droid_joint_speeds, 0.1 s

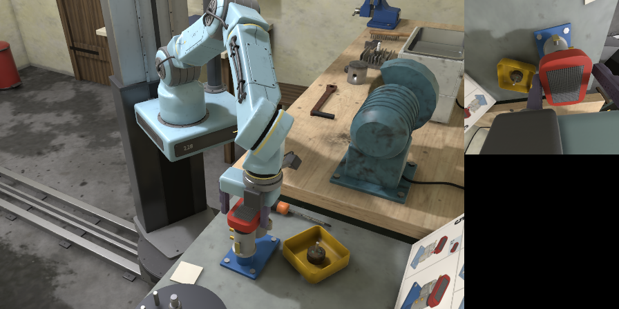R joints 0 53 -27 64 0 79 13, 697 -136 121, 1 -1 -100, -87 -49 0, 72. Torso joints 526. Base. Camera 1163 -471 652, -72 42 -56, 52 85 -2

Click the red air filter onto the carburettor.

[0.00, -0.09, -0.02, -0.08, -0.11, 0.20, -0.04, 0.00, 0.001, 0.000, 0.000, 0.00]
